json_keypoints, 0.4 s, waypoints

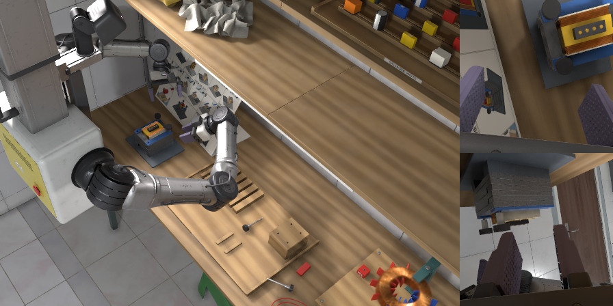R 492 19 133, -53 63 -56, -77 -64 1, 34. L 538 193 179, -20 -37 -91, -88 47 0, 94. Base. Camera -344 -1048 1544, 47 47 -74, 73 -68 3
{"right": {"points": [555.7, -56.8, 200.3, 512.5, 36.7, 133.0, 470.8, 1.8, 133.3]}, "left": {"points": [561.9, 237.8, 288.0, 487.7, 220.2, 179.2, 588.2, 166.3, 179.1]}, "base": [0.0, 0.0, 0.000]}

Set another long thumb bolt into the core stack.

{"right": {"points": [523.1, -207.5, 200.7, 485.3, -118.0, 126.2, 445.7, -147.5, 127.1]}, "left": {"points": [562.0, 237.8, 288.0, 487.7, 220.2, 179.2, 588.2, 166.4, 179.1]}, "base": [0.1, 0.0, 0.000]}
